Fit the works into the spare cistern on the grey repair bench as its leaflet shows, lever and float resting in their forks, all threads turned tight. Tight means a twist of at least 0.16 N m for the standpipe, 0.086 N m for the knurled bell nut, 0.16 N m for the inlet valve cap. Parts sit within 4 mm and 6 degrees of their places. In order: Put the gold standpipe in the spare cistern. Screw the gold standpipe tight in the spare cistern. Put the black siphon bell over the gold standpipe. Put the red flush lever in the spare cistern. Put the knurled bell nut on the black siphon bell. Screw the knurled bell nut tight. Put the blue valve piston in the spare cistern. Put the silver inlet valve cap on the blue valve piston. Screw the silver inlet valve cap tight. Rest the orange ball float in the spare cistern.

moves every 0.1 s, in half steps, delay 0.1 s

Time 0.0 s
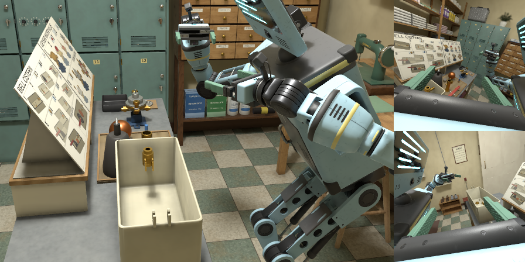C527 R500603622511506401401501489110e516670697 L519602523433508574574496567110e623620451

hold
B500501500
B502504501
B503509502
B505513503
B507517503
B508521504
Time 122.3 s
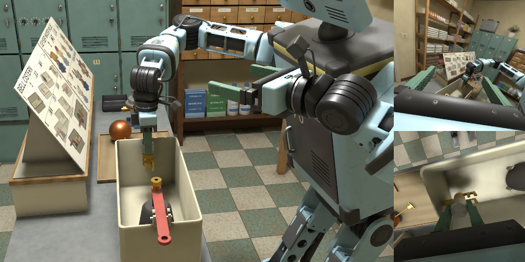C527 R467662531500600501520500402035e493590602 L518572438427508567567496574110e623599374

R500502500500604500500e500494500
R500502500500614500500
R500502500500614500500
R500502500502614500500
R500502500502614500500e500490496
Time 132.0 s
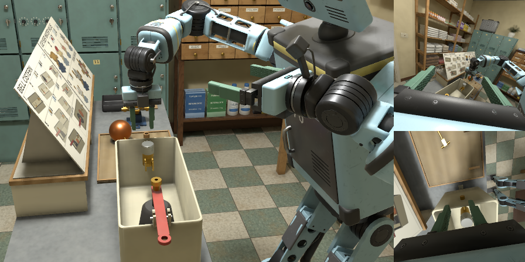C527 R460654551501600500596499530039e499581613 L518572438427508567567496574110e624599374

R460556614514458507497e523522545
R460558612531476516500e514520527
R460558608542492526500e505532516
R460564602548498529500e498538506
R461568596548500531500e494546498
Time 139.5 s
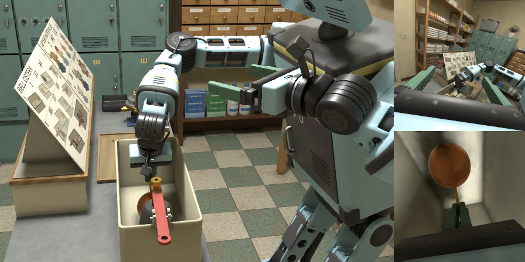C527 R470678515493594534402500479006e489598567 L518572438427508567567496574110e623599374

R502506500500498500500
hold
R500502500
R500502500500500500512
hold
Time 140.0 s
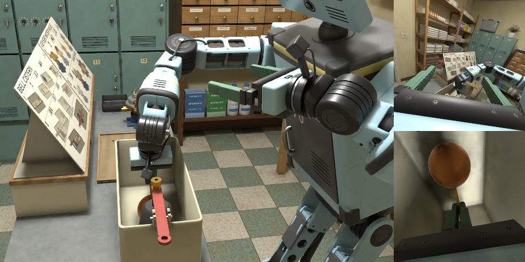C527 R470680515493594534402500479006e489599566 L518572438427508567567496574110e623599374

hold
hold
hold
hold
R502478494
R501456488500502502500
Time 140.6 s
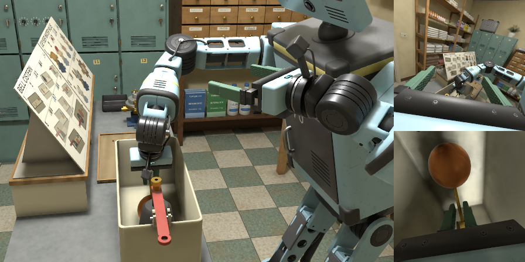C527 R471679515493594534402500479018e489599566 L518572438427508567567496574110e623599374

R499434488501508512500
R498424494499514524500
R494422496494522536500e505436512
R492426498487528547510
R492428498475528551500
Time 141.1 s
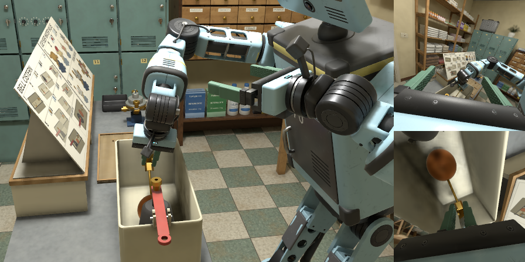C527 R470661513477592533403479492018e490587567 L518572438427508567567496574110e623599374

R492426498465526550514
R494432498456526541500
R496436496450522533510
R498438498443520525500
R500438500439518517510
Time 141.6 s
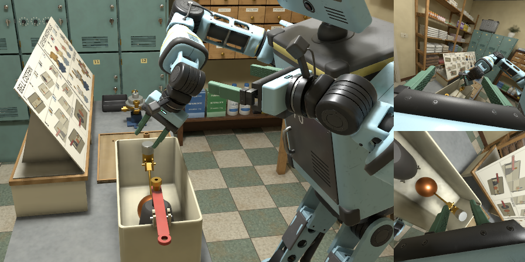C527 R468642512447585508420448529049e492575580 L518572438427508567567496574110e623600374

R506442504438514505500
R510448507438512497510e522512601
R515458515439512489500
R519468523443508481511
R524484533453506479500
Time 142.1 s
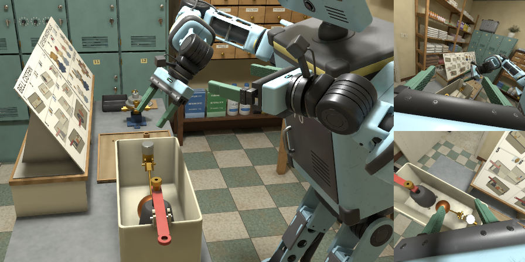C527 R471628514446578468427476564076e497577606 L518571438427508567567496574110e623599374

R524492541463504480510
R524500539479502487500
R520502533492500494500
R511502519
hold
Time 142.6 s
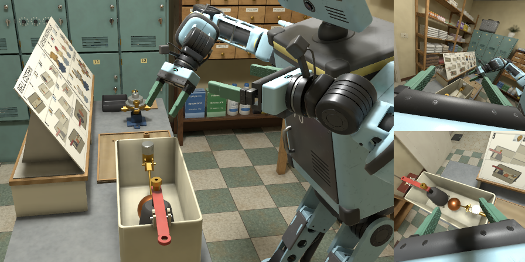C527 R477626524454574451427501568090e507586627 L518571438427508567567496574110e623599374

R500502500
hold
hold
hold
hold
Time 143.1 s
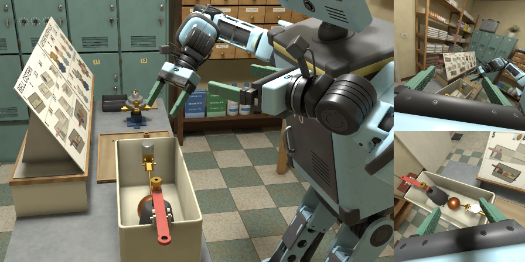C527 R477627524455574451427500568090e507586628 L518572438427508567567496574110e623599374

hold
hold
hold
hold
hold
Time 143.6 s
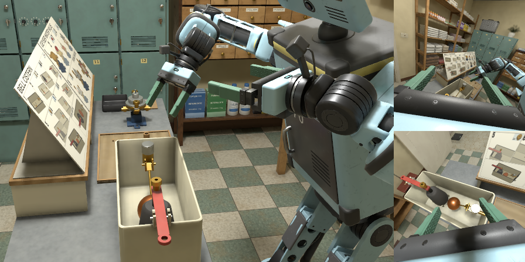C527 R477627524455574451427500568090e507586628 L518572438427508567567496574110e623599374

done
